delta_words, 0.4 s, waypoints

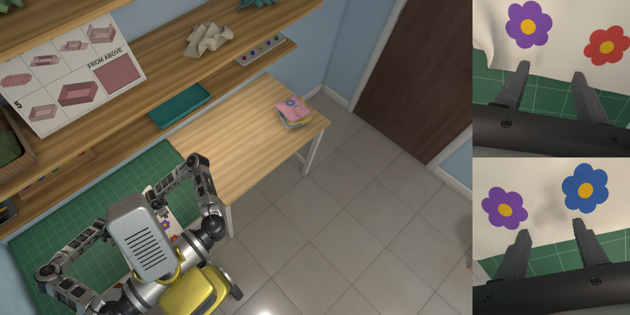R -427 1504 544, -1 100 0, -60 -1 80, 49. L -637 1499 404, 0 100 0, 61 0 -79, 50. Base. Camera 2303, -2 86 50, 100 3 0

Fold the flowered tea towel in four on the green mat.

R right 0 L right 9 down 4 near 13 cw 1 B500500500
